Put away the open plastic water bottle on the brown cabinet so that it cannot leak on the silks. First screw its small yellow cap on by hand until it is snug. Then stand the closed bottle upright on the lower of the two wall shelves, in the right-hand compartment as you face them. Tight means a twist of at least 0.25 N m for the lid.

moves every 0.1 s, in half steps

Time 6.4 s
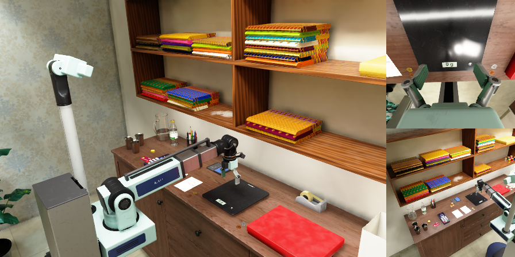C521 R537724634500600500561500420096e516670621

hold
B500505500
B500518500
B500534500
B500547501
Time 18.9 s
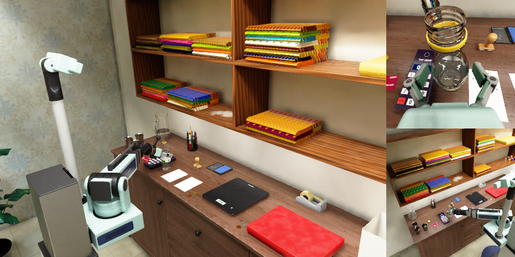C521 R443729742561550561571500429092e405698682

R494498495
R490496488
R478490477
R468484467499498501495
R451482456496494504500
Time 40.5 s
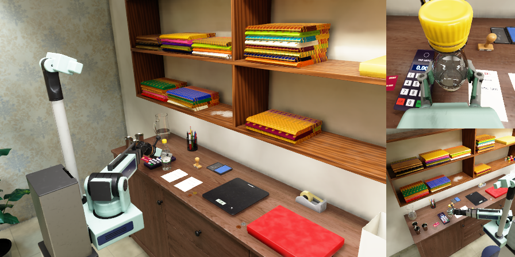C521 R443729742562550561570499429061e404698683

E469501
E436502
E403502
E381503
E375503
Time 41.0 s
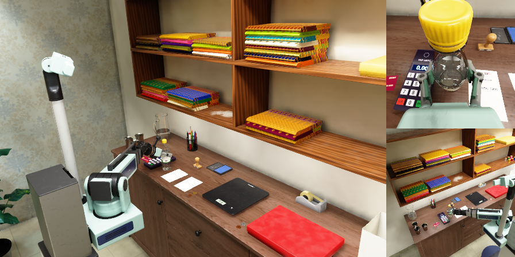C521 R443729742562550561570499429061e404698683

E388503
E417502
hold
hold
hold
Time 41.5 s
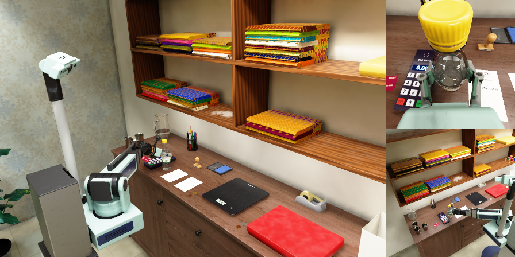C521 R443729742562550561570499429061e404698683

hold
hold
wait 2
R500494500
R502486500
R506470496
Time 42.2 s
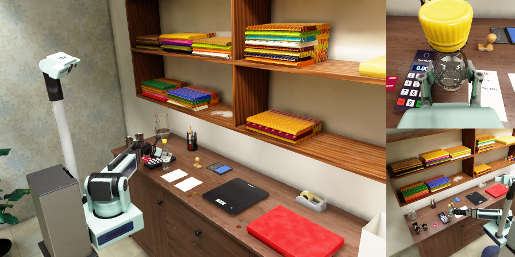C521 R443728742562550561570499429061e404697683

R512454488
R524442474500504500500
R538430460500506500500
R556422446502508500500
R572418432502510500500
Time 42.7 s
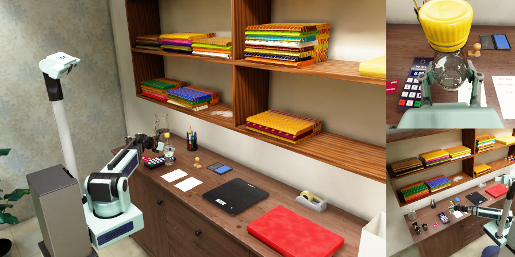C521 R451715735563550559568500427061e408687678

R588422416502512500500
R598424406500514498500
R606428398500514498500
R608428398500516498500
R610428396500516500500
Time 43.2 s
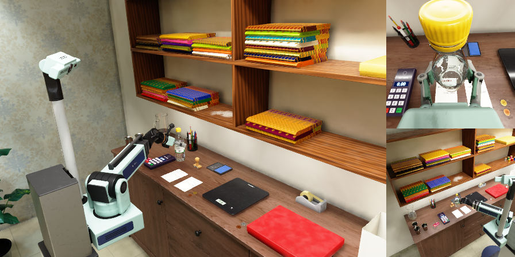C521 R472700715569550552561500420061e422675663

R608428398500516500500
R608428396500516498500
R608428396500516498500
R606428394500514498500
R604430392500514498500
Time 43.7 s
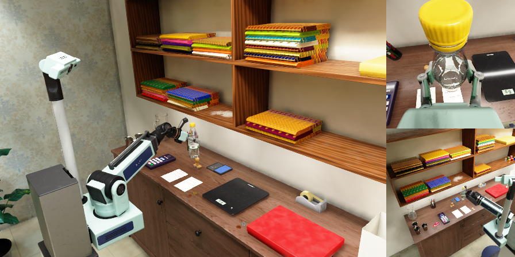C521 R494685693574551545552500415061e437663649

R602432390500512498500
R598434386500510498500
R594436380
R588438376500504500500
R584440372
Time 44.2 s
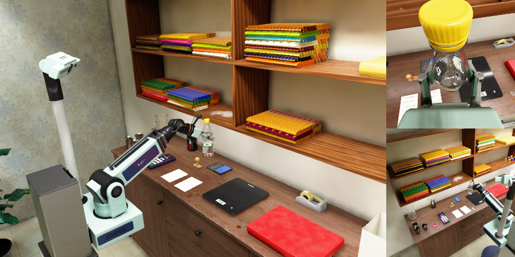C521 R514672668576551541548500412061e452653631

R582440370
R582442370500502498500
R582440368
R582442370
R582440368
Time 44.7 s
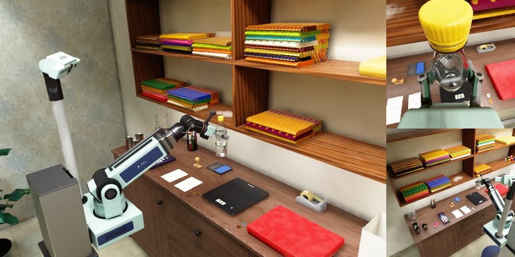C521 R532660640576550541547500412061e466643610

R582440370
R582440370500502500500
R582442370
R580442368
R580442368
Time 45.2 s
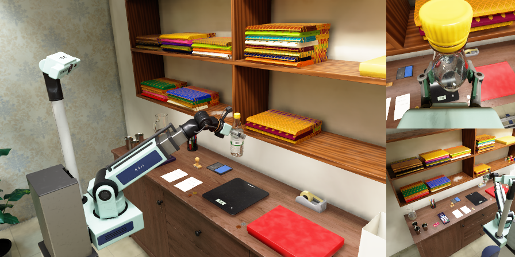C521 R549648613576550540547500412061e482632589

R582440368
R582440370
R582442370
R582442370500502498500
R582442370
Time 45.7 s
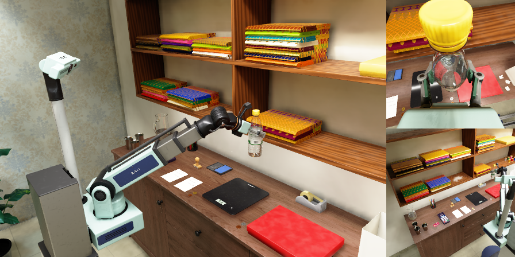C521 R566636585577550540547500411061e499621566

R586440374500504500500
R592442380500506500500
R602442392500508500500
R610446402500510500500
R618450420500512500500
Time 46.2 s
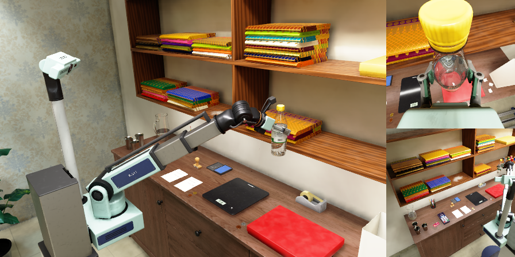C521 R587624561578550537543500410061e519609546

R626454438500514500500
R632462462500514500500
R636472482500512498500
R634484504500508498500
R634492518
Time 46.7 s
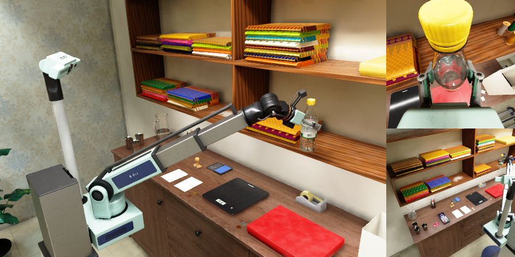C521 R615618555581550530535500406061e544601542

R632498534500504500500
R628504542
R620510544
R610514542
R592520536
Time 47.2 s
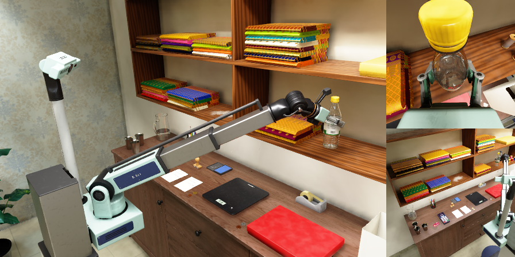C521 R641620563582550529534500406061e570601549

R576524530
R556524522
R538522514
R522518508
R510512506
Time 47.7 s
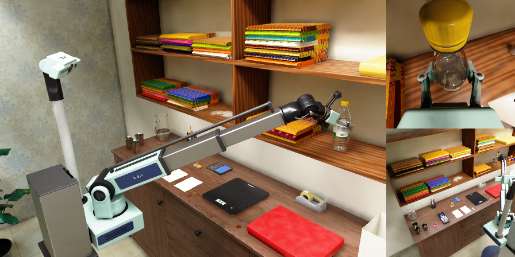C521 R652625567582550529534500406061e582606553

hold
hold
hold
hold
hold
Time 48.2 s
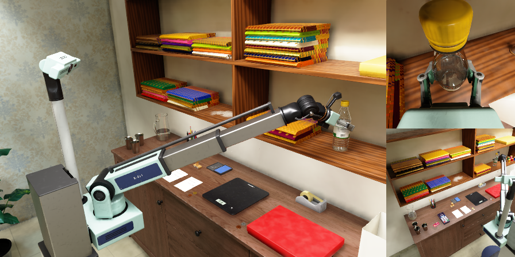C521 R652626567582550529534500406061e582607553

hold
hold
hold
R498500500
R498504500
